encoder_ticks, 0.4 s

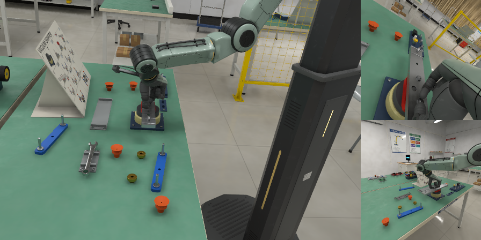R joints -80 25 59 -30 -110 128, 270 440 887, 2 -4 -100, 61 -79 4, 3, tips 22 40 129, 24 69 132, 8 54 76, -13 51 67. Torso joints 823. Base. Camera -645 1004 1432, 69 -54 -48, -56 -82 11
1139,2332,2719,1708,793,3503,3,22,40,129,24,69,132,8,54,76,-13,51,67,823,0,0,2048

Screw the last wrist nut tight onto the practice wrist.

1108,2208,2903,1609,919,3207,11,22,36,128,23,76,130,8,54,84,-13,50,76,823,0,0,2048
